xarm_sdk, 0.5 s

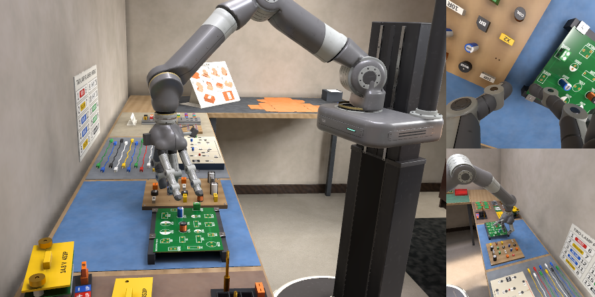R 682 -60 78, 0 4 -100, -14 99 4, 26, tips 0 -26 176, 30 123 158, 0 24 179, -30 122 159. Base. Camera 1043 994 518, -43 -85 -29, -90 44 3
arm.set_servo_cartesian([681.8, -59.7, 77.9, 177.7, 0.2, -172.2])
arm.set_gripper_position(144)
arm.move_thumb(0.0, -25.5, 175.8)
arm.move_index(30.3, 123.3, 158.3)
arm.move_middle(0.0, 23.5, 178.6)
arm.move_ring(-30.3, 122.2, 159.3)
base.move(0.0, 0.0, 0.0)

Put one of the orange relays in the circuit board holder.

arm.set_servo_cartesian([669.6, -184.1, 77.2, 178.1, 0.1, -193.7])
arm.set_gripper_position(146)
arm.move_thumb(0.0, -26.3, 175.8)
arm.move_index(30.3, 125.0, 157.3)
arm.move_middle(0.0, 23.1, 178.6)
arm.move_ring(-30.3, 124.4, 156.9)
